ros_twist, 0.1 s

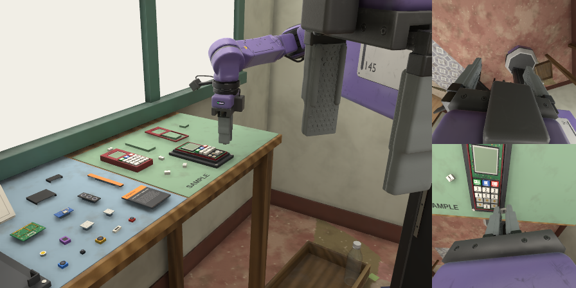R 325 -347 53, -1 -1 -100, -55 -84 1, 13. L 462 362 325, 0 0 -100, 0 -100 0, 94. Base. Camera 640 590 432, -27 -89 -37, -96 29 1

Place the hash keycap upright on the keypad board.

right_twist: {linear: {x: 0.022, y: 0.022, z: -0.022}, angular: {x: 0.01, y: -0.01, z: -0.40}}
right_gripper: {position: 0.010}
left_twist: {linear: {x: 0.000, y: 0.000, z: 0.000}, angular: {x: 0.00, y: 0.00, z: 0.00}}
left_gripper: {position: 0.094}
cmd_vel: {linear: {x: 0.000, y: 0.000}, angular: {z: 0.00}}
